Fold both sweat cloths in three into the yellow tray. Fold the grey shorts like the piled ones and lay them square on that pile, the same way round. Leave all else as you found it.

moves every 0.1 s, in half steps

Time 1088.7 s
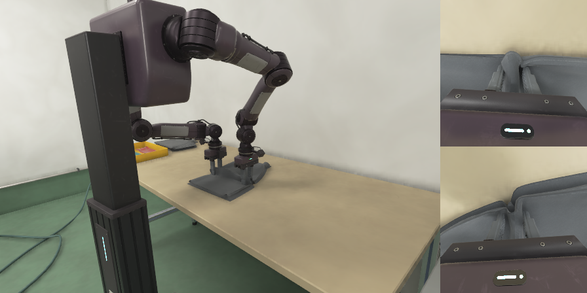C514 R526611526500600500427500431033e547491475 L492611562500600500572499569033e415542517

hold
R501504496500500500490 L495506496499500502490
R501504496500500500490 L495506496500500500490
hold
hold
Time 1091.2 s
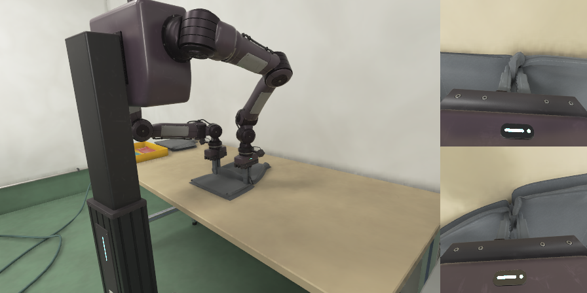C514 R526611526500600501427501431010e547491475 L492610562501600500572499569008e415542517

hold
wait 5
R499502494 L495504496
R499500494 L495502496
R501498496 L497498498
R501494496 L497494498
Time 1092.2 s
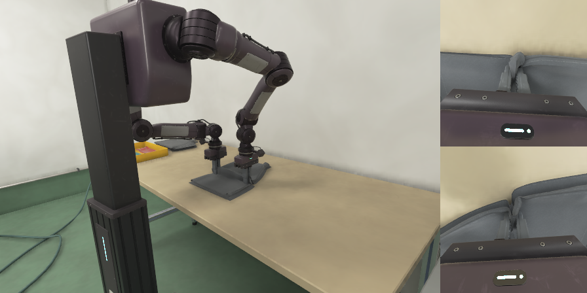C514 R526610526500600501428501431009e548491475 L492610562501600500572500569008e415542516

R499490494 L497492498
R499488494 L497488498
R500486497 L498484499
R500482497 L497482500
R500480497 L497480500
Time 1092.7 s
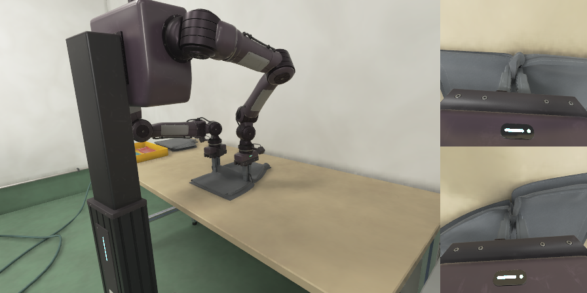C514 R526607526500600501427500431008e549489474 L492607562500600500572500569008e415542515

R501478498e502480507 L498478499503500500500
R500474500501500498500e504480505 L500474500
R500470500502500497500 L499472502501500498500
R501468498 L499468502501500498500
R501466498502500497500 L500466500504500498500
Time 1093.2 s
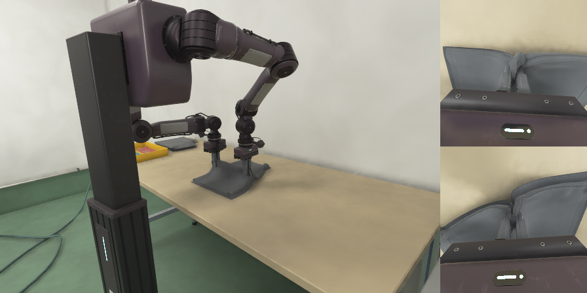C514 R527601526501600502427502431008e551484473 L492601562501600501572498569008e415543514

R501464498502500497500 L500464500
R500464500502500497500 L500464500502500497500
R502464501502500497500 L502462501504500495500
R503462500504500495500 L502462501505500496500
R503460500504500495500 L502462501505500496500
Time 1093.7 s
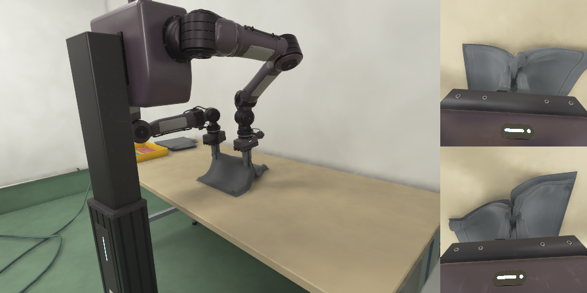C514 R527590527504600505428506431008e554478470 L493590563505600505572493569008e415543512

R502460501504500495500 L499462502504500495500
R502462501505500494500 L500460503504500495500
R502462501506500492500e505474496 L502460504506500495500
R503460502506500492500e503470500 L502460504508500493500
R505458504509500492500e505474494 L502460504509500492500
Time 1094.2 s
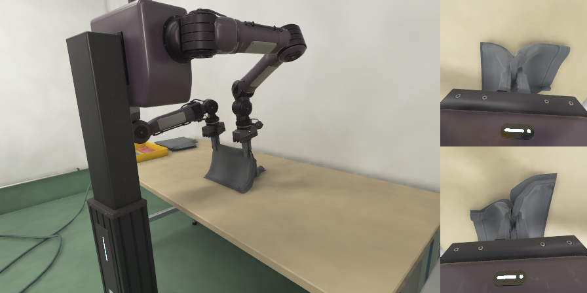C514 R528579528510599510428514432008e556471468 L494579564510599510572486568008e414543510

R503458502509500492500 L502458504510500490500
R503458502508500489500 L504458505510500490500e491498506
R504460505508500489500 L504458505510500490500
R505460506510500490500 L504460505510500490500
R505460504510500490500 L504462505510500490500
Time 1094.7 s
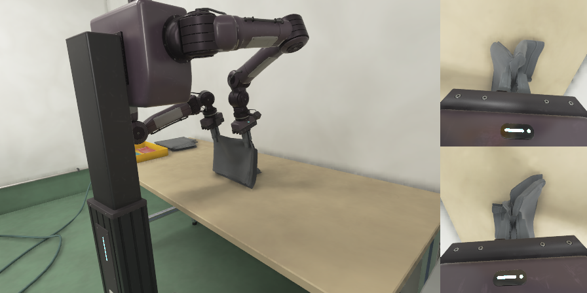C514 R530570529518597517430525433008e557465466 L495569565518597518570475567008e412543511

R505460504510500490500 L505460506510500490500
R506460505510500490500 L504460505510500490500
R506460505508500489500 L504460505509500492500
R504462505507500490500 L504462505509500492500
R504464505507500490500 L505464506509500492500
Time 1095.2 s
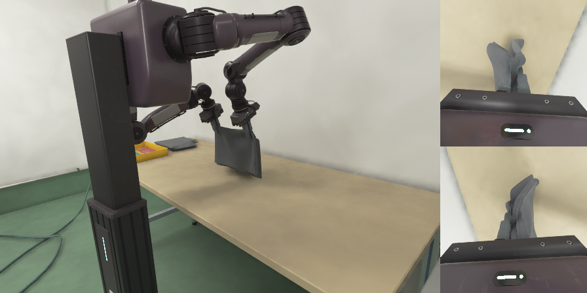C514 R531559531527593526433537436008e557460464 L497559567527593525567463564008e410543512

R506464505509502492500 L505464506509500492500
R505466504509502492500 L505464506509500492500
R505466504507500490500 L505466504509500492500
R505468504507500490500 L505468504509500492500
R506470505508500493500e496478499 L504470505508500493500
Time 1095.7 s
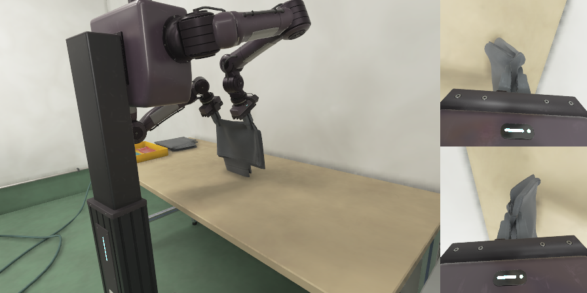C514 R533549533535588533436548440008e557456464 L499549569535588533564452560008e409543515

R505472504508500493500e497478498 L504470505508500493500
R503472502506500492500e497488500 L504472505506500492500
R503474502505500494500 L504474505505500494500
R505476504505500494500 L505476504506500495500
R505480504505500494500 L503480502506500495500
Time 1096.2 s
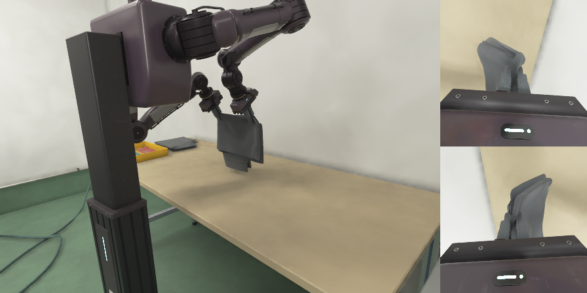C514 R535543534539584537439554442008e556452463 L500543570539584537561446558008e409543517

R500488500 L499488502
L497494500
hold
R500498497
hold
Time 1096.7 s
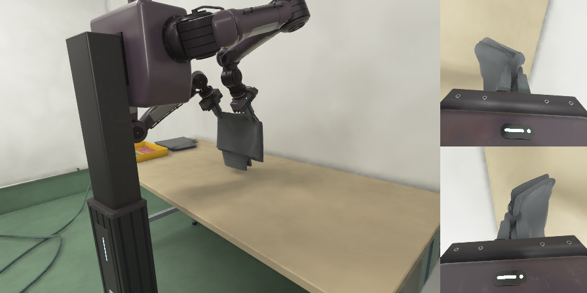C514 R535541535541583539440556443008e556451463 L501541571541583538560444557008e409543518

hold
hold
hold
hold
hold
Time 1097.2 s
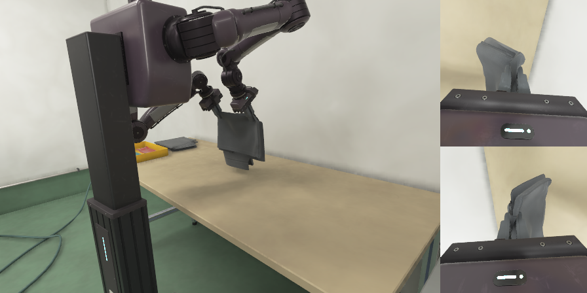C514 R535541535541583539440556443008e556451463 L501541571541583538560444557008e409543518

hold
hold
hold
hold
hold
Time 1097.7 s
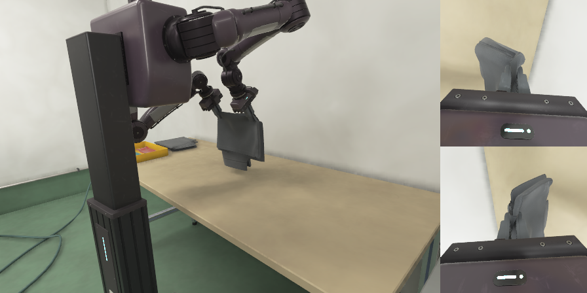C514 R535541535541583539440556443008e556451463 L501541571541583538560444557008e409543518

hold
hold
hold
hold
hold
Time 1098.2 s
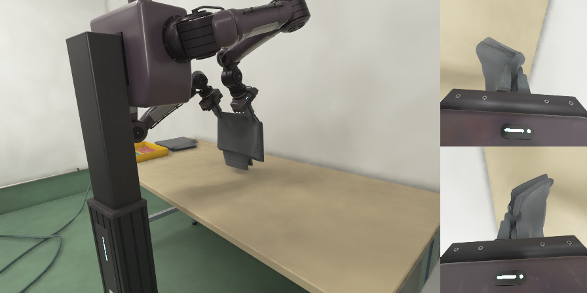C514 R535541535541583539440556443008e556451463 L501541571541583538560444557008e409543518

hold
hold
hold
R502496507501500498500 L501496508
R505494516 L504492518501500498500
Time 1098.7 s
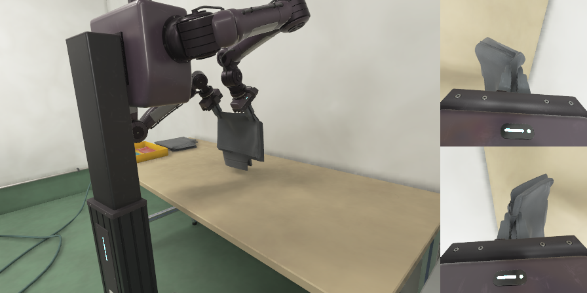C514 R536541535541583539440556443008e556451463 L501541572541583539560444557008e410543518

R508492523501502498500 L508492523
R508490526 L510492527503500500500
R509490529 L509490532504502498500
R509490532502500497500 L508490533
R508488533502502497500 L511488535
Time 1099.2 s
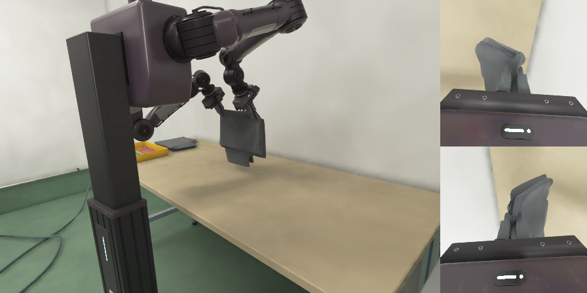C514 R539539543542582539440557444008e555451466 L504539580542582539560443556008e416542519

R511488535 L512488538502500497500
R513488537502502497500e489496519 L513488539
R513488537e489498519 L513488539502502497500
R513488539e486500522 L514488542
R512490541504502498500e486502522 L514488542504502498500
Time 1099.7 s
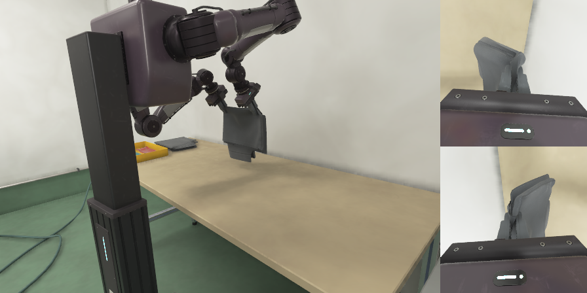C514 R542536554544581539440559446008e552451472 L509536591544581539560441555008e424539523

R515488541 L515488543
R515490541502502497500 L515490543502500497500
R514490542 L515490543502500497500
R512490541 L512490544504502498500
R513490539502502497500 L512490544
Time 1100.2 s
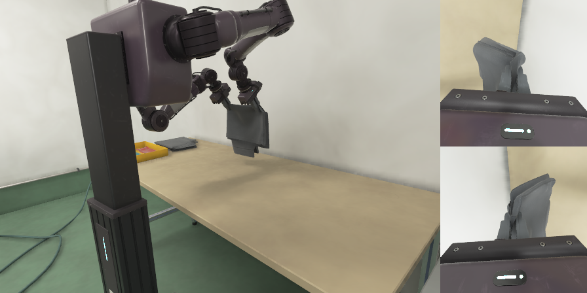C514 R547534566545580540440560447008e548451477 L514534604546579540560439552008e430535530

R513492539 L514490542502502497500
R513492539502502497500 L514490542
R514492538 L513492539
R514492535504500498500 L512492538504500498500
R512494534e478508526 L513492537
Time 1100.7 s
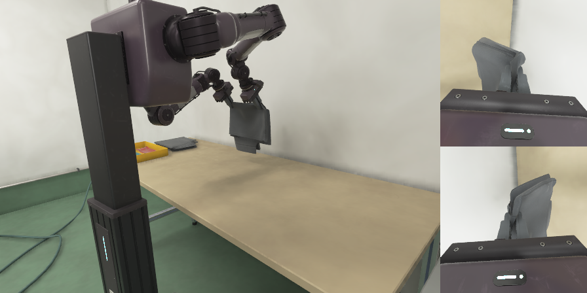C514 R551533578547578541441562449008e543453484 L518533616547578541559438551008e434530538

R509494532502502497500e473506527 L512492534502502497500
R510494530e474508525 L511494533
R510494527 L509494529
R509494524501502498500 L508494526503500500500
R509496519 L508494523
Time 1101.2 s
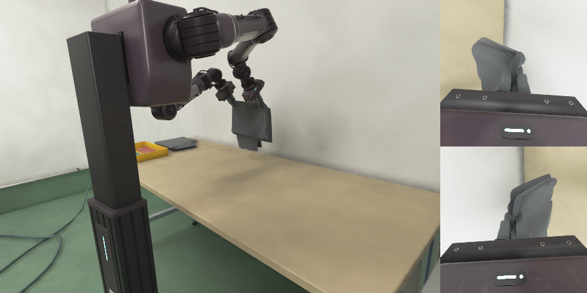C514 R554532587549577541441563450008e537455489 L522532625549577541559437550008e437525544

R507496515 L507494518502500497500
R504496508501500498500 L504496508
R501496498 L500496500
hold
hold
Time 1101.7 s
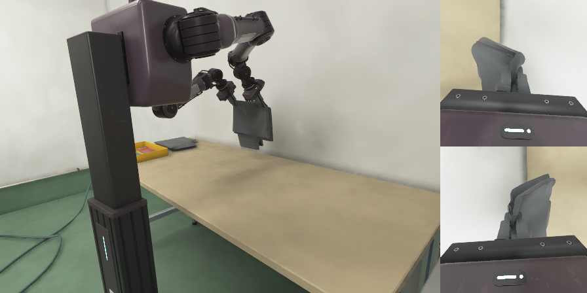C514 R555532590549577541441564451008e535456491 L523532628550576541558436549008e438523546

hold
hold
hold
hold
hold
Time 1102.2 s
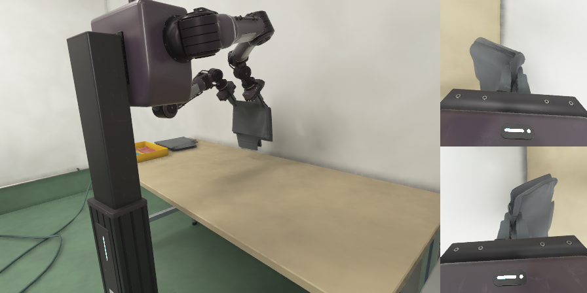C514 R555532590549577541441564451008e535456491 L523532628549577541558436549008e438523546

B501501501
B502505501
B503511500
R498498499501500498500 B504516500
B505521500
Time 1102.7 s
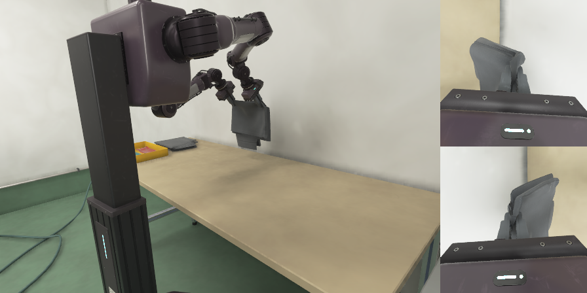C514 R553532593549577541441564451008e533456495 L521532631549577541559436549008e435523549

B506526500
B507531500
B509535500
B510539500
B511543501
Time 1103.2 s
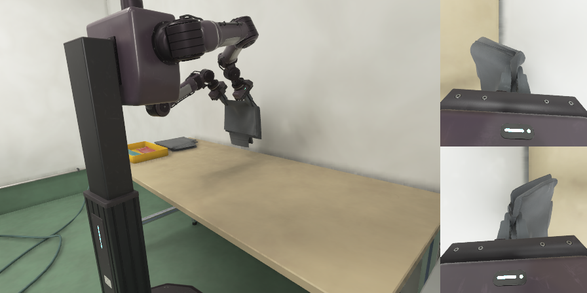C514 R542532608549576542441564451008e522456510 L510532646549576541558436549008e425523564

B511546501
B512550500
B513553500
B514556501
B515558501
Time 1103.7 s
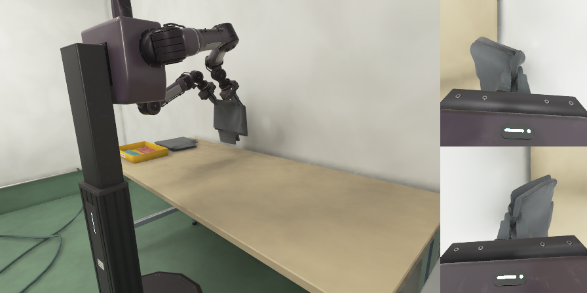C514 R525532632549576542441564451008e506456533 L493532670549576542558436549008e408523588

B515559501
B515561500
B515563500
B516564501
B516564501
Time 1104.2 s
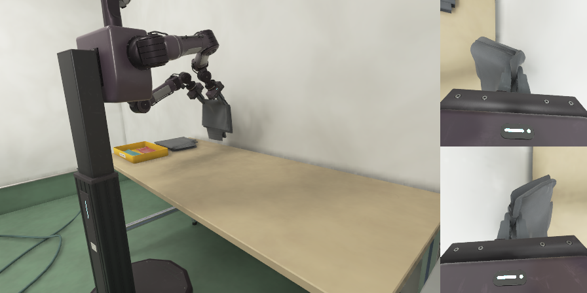C514 R505532661549577542442564451008e485456562 L472532699549576542558436550008e387523616

B516563501
B516563500
B516562500
B515561500
B514559501
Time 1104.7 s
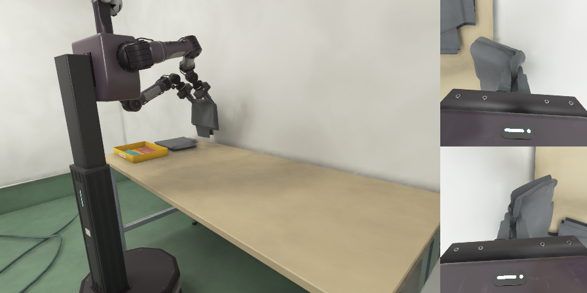C514 R484532691549577542442564450008e465456592 L451532729549577541558436550008e366523646

B514557501
B514554501
B513551500
B512548500
B511545500
